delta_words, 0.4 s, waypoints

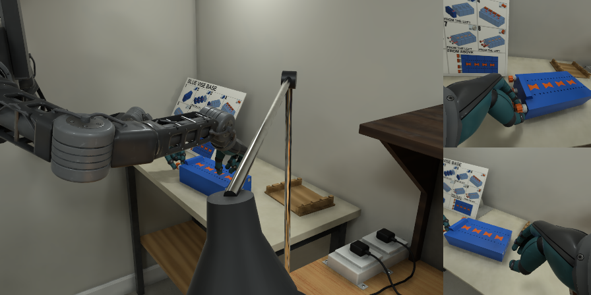R 10 450 1051, -24 93 29, 77 0 64, 20, tips 15 29 124, 24 64 125, 6 64 125, -10 40 66. L -152 541 1303, 35 77 -54, -74 -13 -66, 9, tips 15 -29 124, 16 -61 125, 6 -44 74, -10 -40 66. Base. Camera 595, 0 34 94, 100 0 0

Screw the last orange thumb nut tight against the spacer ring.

R left 1 down 1 open 1t500500500i500500500m500500500r500500500 L left 1 up 1 near 2 tipaway 22 ccw 1 tipright 25 close 9t502485496i502511496m500500495r500500496 B500500500
